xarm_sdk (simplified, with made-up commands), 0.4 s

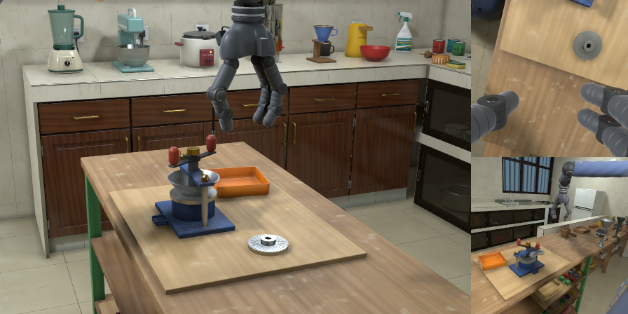R 706 -341 338, 0 1 -100, 98 21 1, 65, tips 0 -45 177, 15 43 178, -15 43 178. Base. Camera 207 -1338 616, 41 86 -30, 90 -43 2
arm.set_servo_cartesian([705.5, -341.1, 337.8, 179.7, -0.3, 102.1])
arm.set_gripper_position(361)
arm.move_thumb(0.0, -44.6, 176.6)
arm.move_index(15.2, 42.6, 178.0)
arm.move_middle(-15.2, 42.6, 178.0)
base.move(0.0, 0.0, 0.0)

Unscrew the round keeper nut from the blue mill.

arm.set_servo_cartesian([705.6, -323.8, 334.6, 179.8, -0.3, 101.4])
arm.set_gripper_position(362)
arm.move_thumb(0.0, -44.4, 176.6)
arm.move_index(15.2, 43.0, 178.1)
arm.move_middle(-15.2, 43.0, 178.1)
